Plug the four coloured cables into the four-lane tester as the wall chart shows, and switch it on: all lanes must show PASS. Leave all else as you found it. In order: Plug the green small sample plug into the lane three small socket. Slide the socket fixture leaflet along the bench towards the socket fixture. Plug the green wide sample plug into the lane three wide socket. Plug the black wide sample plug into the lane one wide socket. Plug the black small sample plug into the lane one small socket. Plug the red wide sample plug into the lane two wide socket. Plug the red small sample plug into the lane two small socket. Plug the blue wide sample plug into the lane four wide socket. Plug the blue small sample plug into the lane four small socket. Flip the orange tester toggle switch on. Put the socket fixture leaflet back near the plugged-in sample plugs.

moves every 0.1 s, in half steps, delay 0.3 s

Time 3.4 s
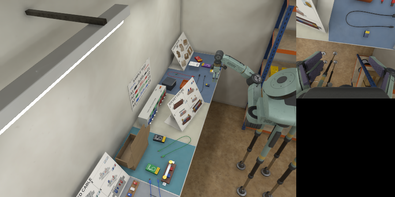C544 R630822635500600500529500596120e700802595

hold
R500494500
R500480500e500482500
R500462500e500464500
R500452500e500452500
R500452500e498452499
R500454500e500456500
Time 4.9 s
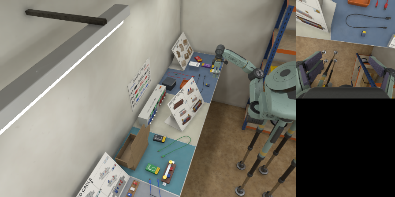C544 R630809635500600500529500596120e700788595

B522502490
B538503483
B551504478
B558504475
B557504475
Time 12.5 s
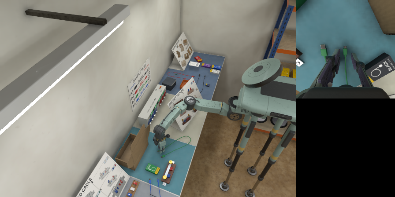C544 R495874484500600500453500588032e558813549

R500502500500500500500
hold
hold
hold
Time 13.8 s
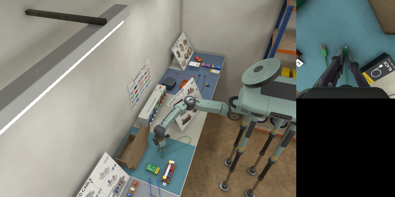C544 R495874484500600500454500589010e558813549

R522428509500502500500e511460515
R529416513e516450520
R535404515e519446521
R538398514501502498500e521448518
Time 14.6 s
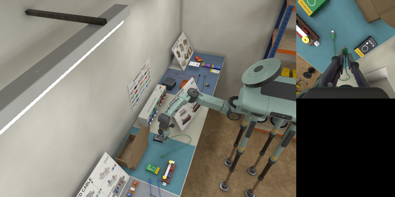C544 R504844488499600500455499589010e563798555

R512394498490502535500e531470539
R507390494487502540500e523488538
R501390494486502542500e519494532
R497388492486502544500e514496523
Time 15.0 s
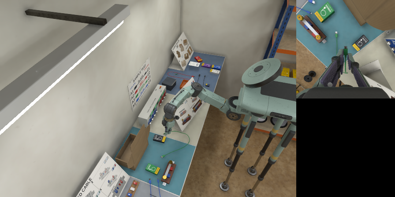C544 R509822489485599496457498590010e569787560

R497386492486502544500e510498517
R496386490486500544500e512492514
R493388486484500543500e504498506
R490390483485500541500e498502499
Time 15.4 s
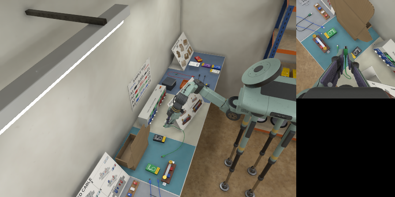C544 R509799488457589486459494591010e573785567

R487392479483500540500e488510488
R483392473483500540500e486508481
R481394468481500540500e479512472
R476390466480500542500e484506471
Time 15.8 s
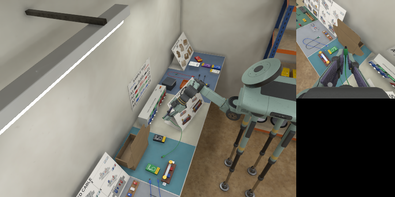C544 R508775485433570478462492592010e574784569

R476394464479498539500e481508468
R474394463479498539500e479512463
R474396459479498539500
R472398453477496538500
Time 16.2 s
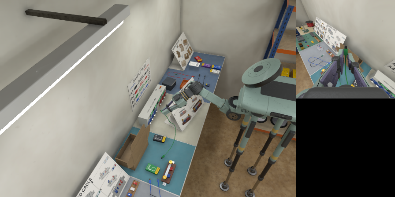C544 R504752479416546469463495593010e571785563

R475400452478494536500
R474402450476494535500
R473406445477494534500e480510439
R474412443478494532500e481512433
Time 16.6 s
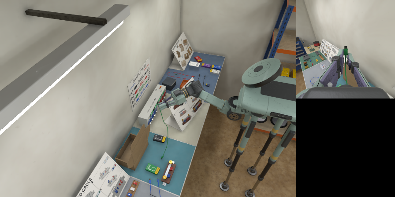C544 R499731470409518462462500592010e568785555

R474424448480494526500
R479438458483494523500
R484452465486494518500
R489468476490496513500
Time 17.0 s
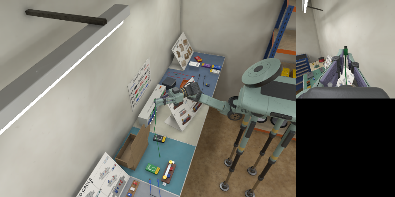C544 R494711459410491458457505590010e565786543

R492480483494498508500
R495492491
R498498495499500502500
hold
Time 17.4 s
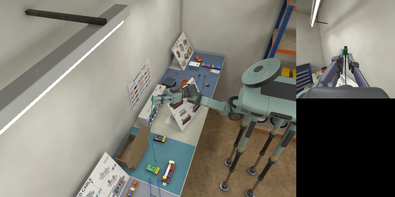C544 R492702453413478456453508588010e564785535

hold
hold
hold
hold
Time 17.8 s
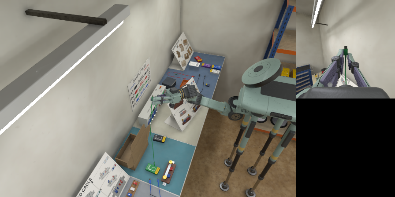C544 R491701452413476456453508588010e564785534

hold
hold
hold
B500499500
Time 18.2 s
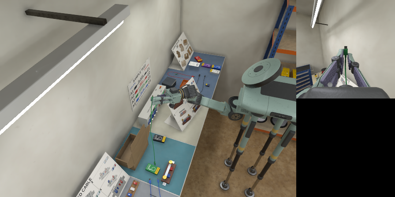C544 R491701452413476456453508588010e564785534

B501495500
B504490500
B507483500
B509478499
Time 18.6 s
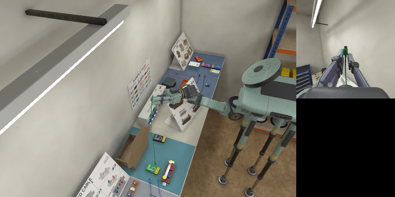C544 R491701452413476456453508588010e564785534

B511472499
B513468499
B515464499
R499500502 B516461499
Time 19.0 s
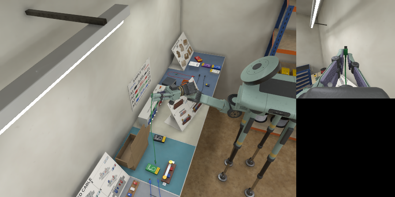C544 R491701460413476456453508588010e565785540

B517458499
B517457499
B518456499
B518456499
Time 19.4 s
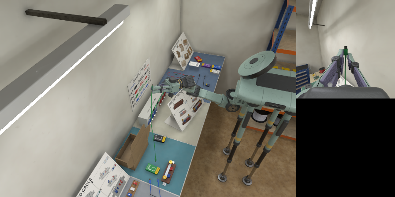C544 R492701477413476456454508588010e565785556

B517458499
B516459499
B515462499
B514465499
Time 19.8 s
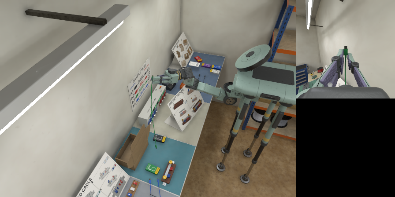C544 R492701498413476457454508588010e566785576

B513469499
B511473500
B509479500
B506485500
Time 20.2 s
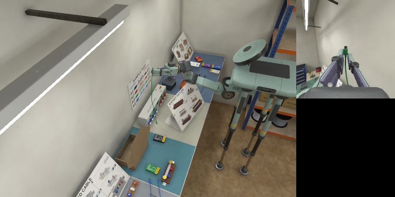C544 R493701516413476457454508588010e567785594

B504491499
hold
hold
hold
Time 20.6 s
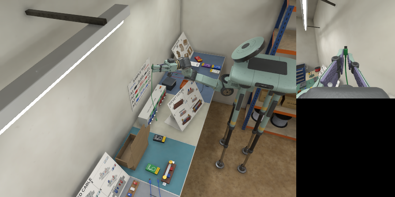C544 R493701525413476457454508588010e567785604

hold
hold
hold
hold
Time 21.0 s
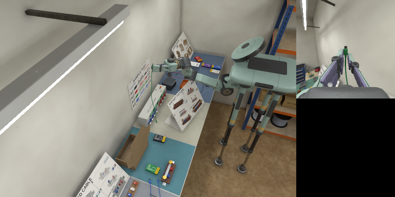C544 R493701525413476457454508589010e567785605

hold
hold
hold
hold
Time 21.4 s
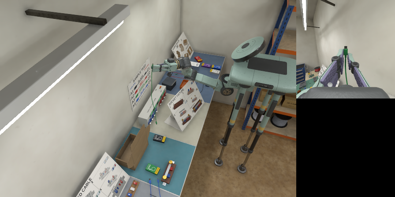C544 R493701525413476457454508589010e567785605

hold
hold
hold
hold
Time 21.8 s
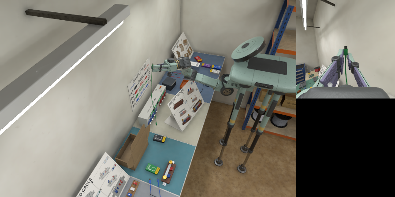C544 R493701525413476457454508589010e567785605

hold
hold
hold
hold
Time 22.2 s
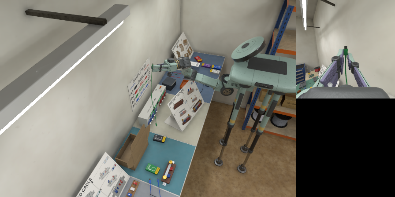C544 R493701525413476457454508589010e567785605

hold
hold
hold
hold
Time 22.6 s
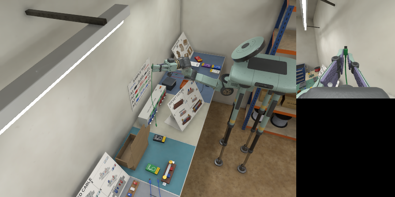C544 R493701525413476457454508589010e567785605

hold
hold
hold
hold
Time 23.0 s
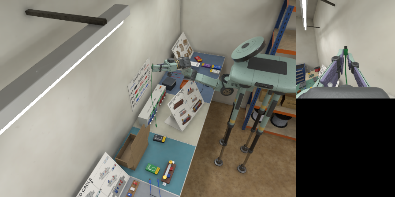C544 R493701525413476457454508589010e567785605

hold
hold
hold
hold
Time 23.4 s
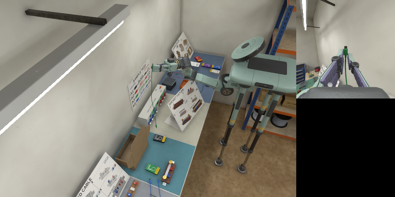C544 R493701525413476457454508589010e567785605

hold
hold
hold
hold
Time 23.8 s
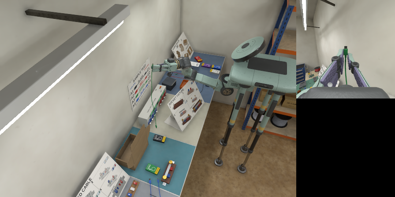C544 R493701525413476457454508589010e567785605

hold
hold
hold
hold
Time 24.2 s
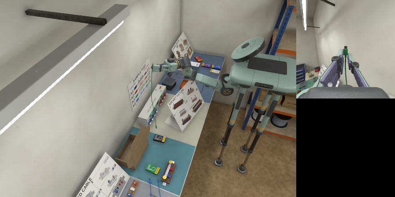C544 R493701525413476457454508589010e567785605

hold
hold
hold
hold
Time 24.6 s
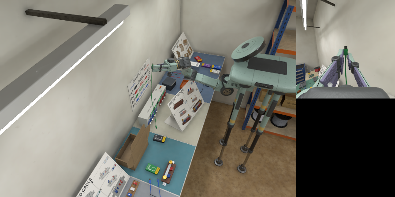C544 R493701525413476457454508589010e567785605

hold
hold
hold
hold
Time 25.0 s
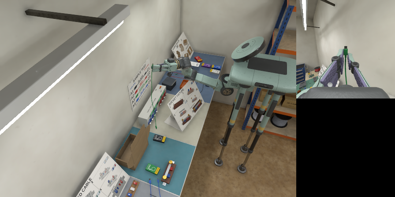C544 R493701525413476457454508589010e567785605

hold
Re509482515
Re521466533
R502498501e530454541
Re534452538
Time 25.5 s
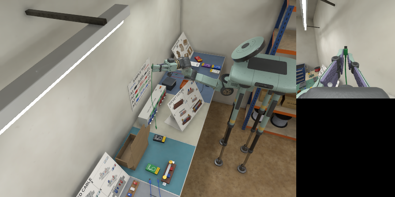C544 R493701525413476457454508588010e567785605

R500500500e531458529
Re521474518
hold
hold
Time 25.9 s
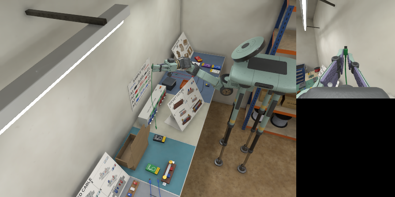C544 R493701525413476457455508589010e572777612

R501506507503500499500
R503514514504502495500e494512508
R505524528508504492500e489520515
R506534537511506489500e487526521
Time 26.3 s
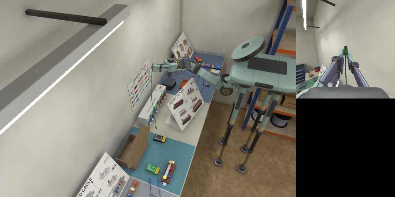C544 R493701525413477457454508589010e575774615

R510548554514510487500e482538527
R516558565518512484500e475550522
R519566578519512480500e482546532
R522570586521514476500
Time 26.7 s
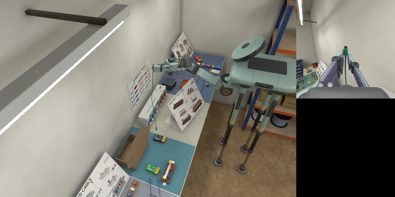C544 R494707531410484459457505590010e573777618

R529568591523514477500
R532566592523514477500
R533562590522514479500
R536560594521514481500e531502565
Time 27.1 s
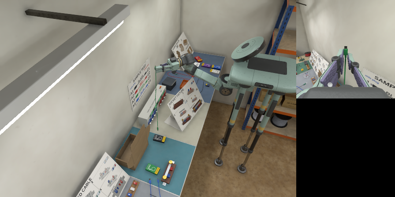C544 R499721548406502466466497594010e570786626

R537554596521514481500e535500565
R540550600521514481500
R539548597520514483500
R540548600522516483500e544502560
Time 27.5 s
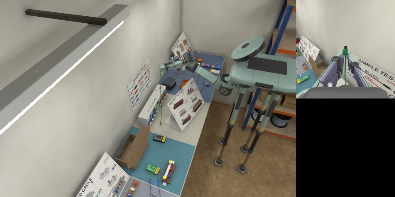C544 R506733567405519477474487596010e575788640

R540548600521516481500e554494562
R543550599520514478500e554496558
R540552595517514477500e546506550
R539558593515514476500e546508546
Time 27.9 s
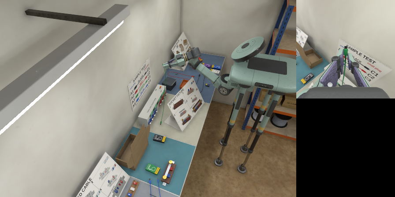C544 R514743587406532490481475595010e582789653

R538562588513514475500e561498550
R539564586512514472500e579486553
R541566587508514471500e580488547
R539568586506514470500e579492540
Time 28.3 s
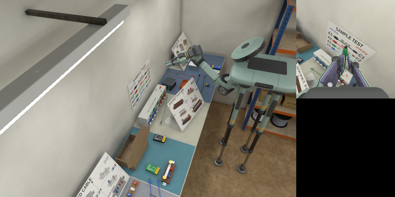C544 R522754607412547503486466593010e593790664

R539572582503514468500e576492535
R538574579501516468500e570496530
R538578573496516468500e565500526
R536584568491518466500e560502521
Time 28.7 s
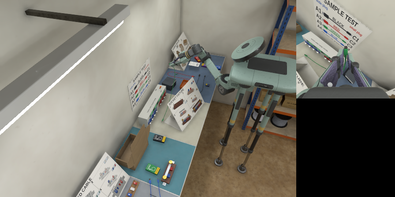C544 R530769625423562515488463592010e609789675

R537590561484520465500e558496516
R536594552482522466500e549500512
R533598545480526465500e529514513
R531602539476528464500e524512510
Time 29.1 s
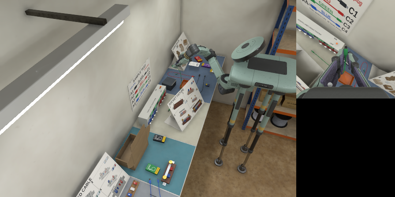C544 R538785640442579520491470595010e623789681

R526602531476526464500e521504507
R525602524476526464500e508514508
R518606514477524462500e485532509
R510608507478522465500e483520504
